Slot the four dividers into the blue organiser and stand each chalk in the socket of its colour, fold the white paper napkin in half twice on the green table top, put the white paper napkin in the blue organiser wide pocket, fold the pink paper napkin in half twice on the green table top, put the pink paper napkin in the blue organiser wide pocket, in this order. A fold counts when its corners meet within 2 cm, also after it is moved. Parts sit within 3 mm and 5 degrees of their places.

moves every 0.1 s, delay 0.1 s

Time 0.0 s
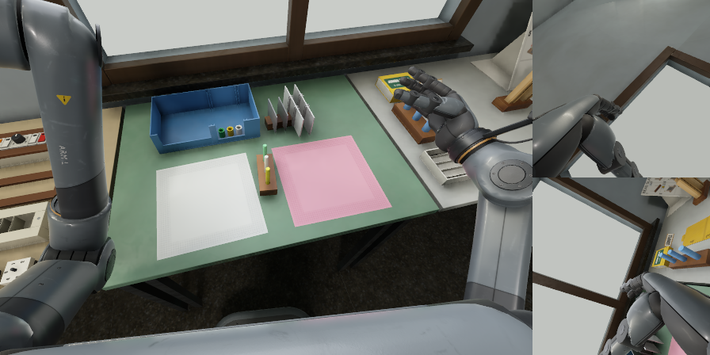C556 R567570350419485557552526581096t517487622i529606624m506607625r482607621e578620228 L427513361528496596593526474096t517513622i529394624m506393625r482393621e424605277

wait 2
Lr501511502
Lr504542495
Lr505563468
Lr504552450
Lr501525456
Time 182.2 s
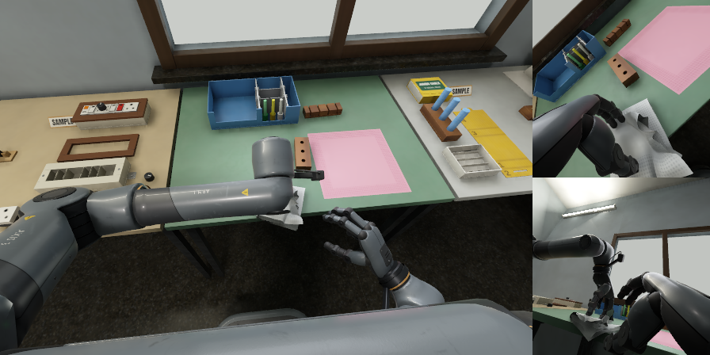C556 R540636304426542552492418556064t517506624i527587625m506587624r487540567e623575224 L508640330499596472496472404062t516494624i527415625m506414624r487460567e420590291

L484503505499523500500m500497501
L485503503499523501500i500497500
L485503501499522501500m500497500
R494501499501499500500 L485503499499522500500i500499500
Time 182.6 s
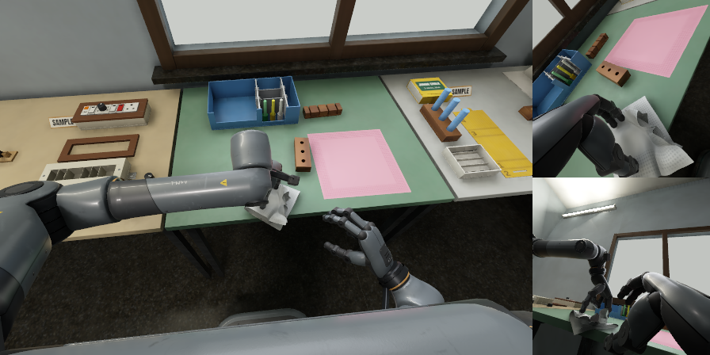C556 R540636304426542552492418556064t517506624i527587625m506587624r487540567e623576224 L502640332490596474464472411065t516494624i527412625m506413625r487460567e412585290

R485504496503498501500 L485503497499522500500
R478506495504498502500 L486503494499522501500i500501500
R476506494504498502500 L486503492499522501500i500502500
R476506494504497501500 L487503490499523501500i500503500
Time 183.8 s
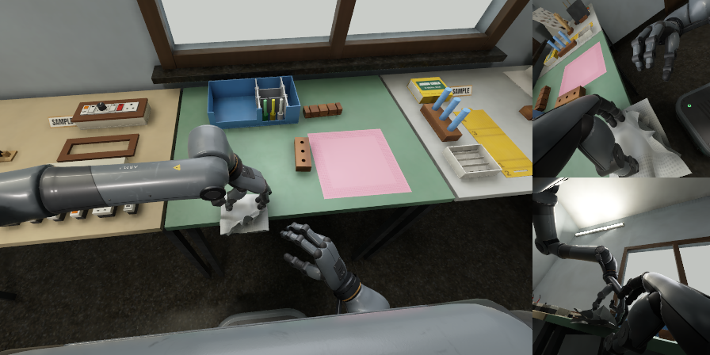C556 R515642298419530550494410543064t517506624i527587625m506587624r487540567e612596225 L488640323474596492408473473064t516494624i527414625m506413625r487460567e397571285

hold
R500500500
R494499502499502499500 L498503499500500500500i500499500
R484497506499506497500 L497504499501500497500m500499500
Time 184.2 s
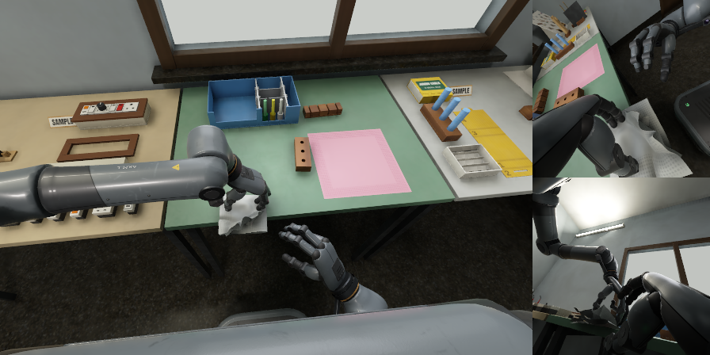C556 R515642298419530550493410543064t517506624i527587625m506587624r487540567e611596225 L487640322474596492407473474063t516494624i527414625m506414625r487460567e397571285

R475495509499509495500e481513484 L496504498501500494500
R472494511499510494500 L496505498501500493500m500498500
R472494511498510494500 L497505499502500493500
R473495511498510495500 L498505499502500493500i500499500
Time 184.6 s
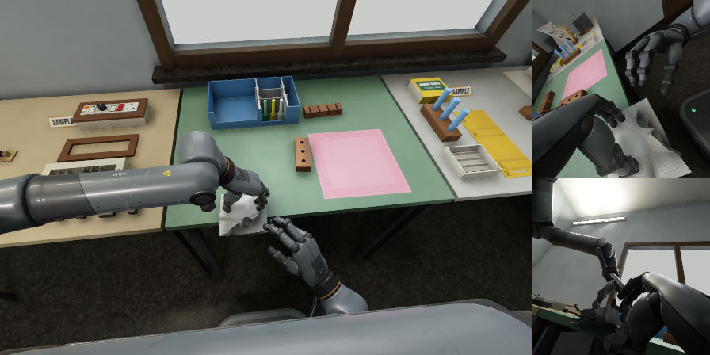C556 R505641302428536560493411545064t517506624i527587625m506587624r487540567e604602219 L487641322484599494405483473064t516494624i527414625m506413624r487460567e394572281

R475495510499509495500 L498505499502500493500
R479496508499508496500 L498505499502500493500
R486497506499505497500 L498504500501500494500i500498500
L499503500m500498501
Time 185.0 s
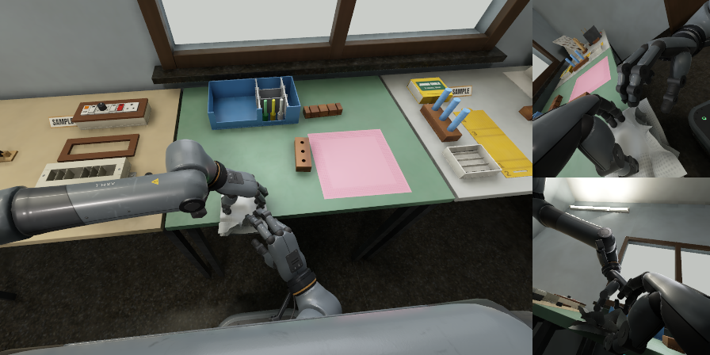C556 R495639306439541567493412548064t517506624i527587625m506587624r487540567e589608209 L487643322495600498404494472063t516494624i527414625m506414624r487460567e391573276

L500502500500500500500
hold
hold
Li500499499
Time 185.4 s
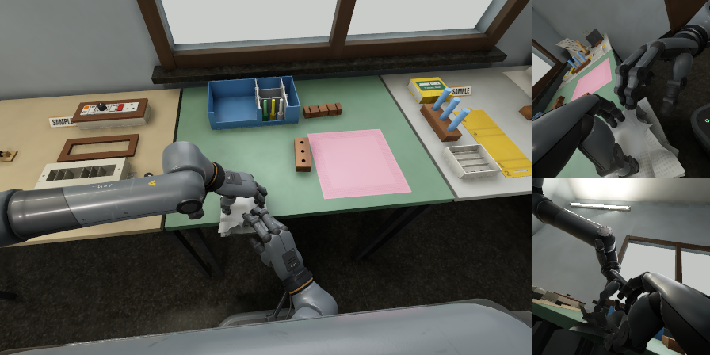C556 R494639306439542568492412548064t517506624i527587625m506587624r487540567e586608207 L487643322496600498404496472064t516494624i527413625m506414625r487460567e389573275

R496501501500501500500 Lm500497500
R491503503500502499500
R488505504500503499500
R487506504500503499500 Li500501501
